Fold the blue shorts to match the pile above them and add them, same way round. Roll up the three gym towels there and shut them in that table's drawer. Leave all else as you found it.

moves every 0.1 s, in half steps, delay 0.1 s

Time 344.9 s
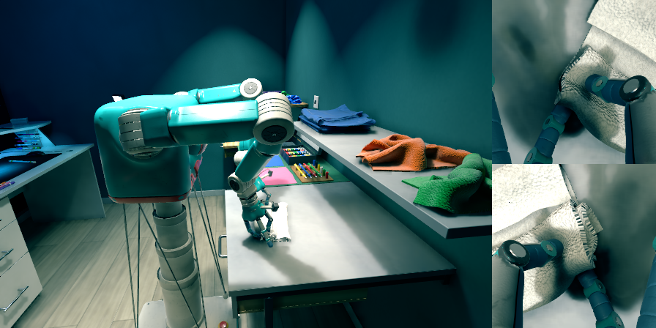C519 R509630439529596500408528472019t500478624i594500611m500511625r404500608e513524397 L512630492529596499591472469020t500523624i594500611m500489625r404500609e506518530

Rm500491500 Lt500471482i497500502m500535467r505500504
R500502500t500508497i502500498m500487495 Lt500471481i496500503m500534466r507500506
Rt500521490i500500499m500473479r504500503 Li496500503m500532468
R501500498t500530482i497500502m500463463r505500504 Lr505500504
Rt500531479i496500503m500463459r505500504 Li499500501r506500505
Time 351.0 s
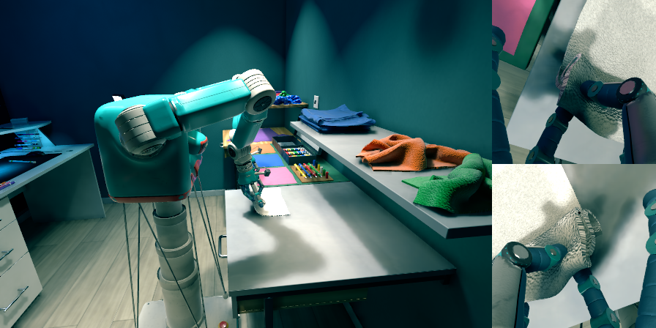C519 R503618480524597501408523469008t500483622i575500622m500504624r424500622e505511432 L501618532524597501594477476008t500516621i575500622m500496621r417500619e491514584

R462548500500500504500e511566496 L462548500500500504500e511554496
R466542502499500506500e507540499 L467544500499500506500e502554505
R484522501500500513500e506528492 L482522500499498513500e496528509
R502498501500500520500e508512488 L501498503500498520500e496490503
R510488498499500522500e513502467 L511488501499500522500m500533468
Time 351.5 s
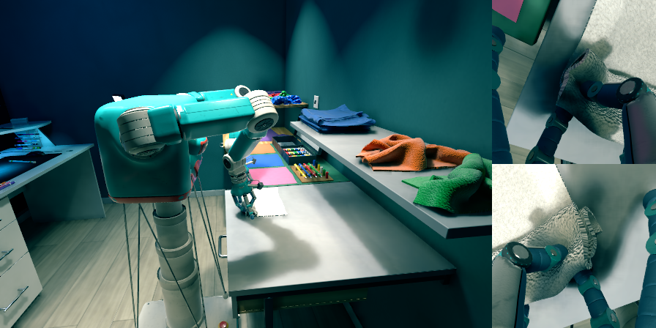C519 R496628480516599501406515469008t500484622i575500622m500505624r424500622e507525432 L494628532516599501596485477008t500516621i575500622m500495621r417500619e493527585

R512484499498500523500t500526482 L513486500498500523500
R513488500499500526500m500462460 L515488500499500526500
R518492500499500530500 L517490501499500530500
R522492499498500532500 L522490499499498530500
R521492499499500530500t500525483 L522492499499498530500
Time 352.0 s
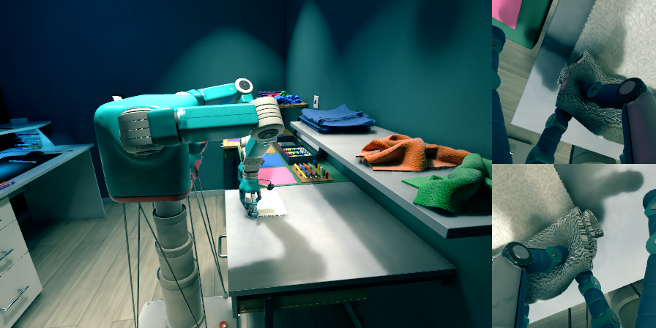C519 R500625480490600500405491469007t500485621i575500622m500506624r424500622e510528423 L498625532491600500597509476008t500515621i575500622m500495622r417500619e494519580

R520494500499500530500 L520494500498500532500m500534467
R520496500499498530500 L520496500498500532500
R522498499499498530500t500524484 L520498500499500530500m500534466
R522500499498500528500 L520500500500500529500
R520502500499500526500 L520502500500500529500
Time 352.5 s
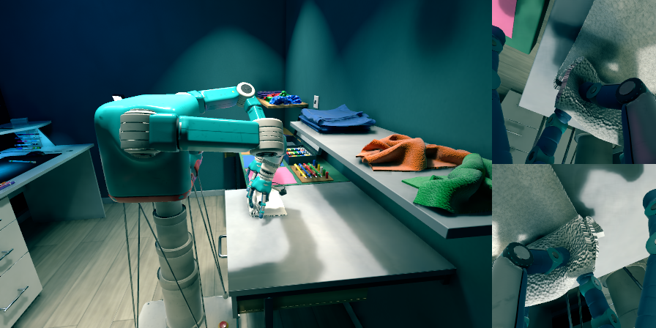C519 R505625479462592499412464469007t500487620i575500622m500507625r424500622e511540418 L503625532462592499590537476007t500515620i575500622m500494622r417500619e497523578

R520504500499500526500 L519504502499500526500
R520504500499500526500m500460458 L519504502500500524500
R520504500498500523500 L520504500500500524500
R521506499499500522500 L520506500499500522500t500477485
R522508499499500522500 L522508501499500522500
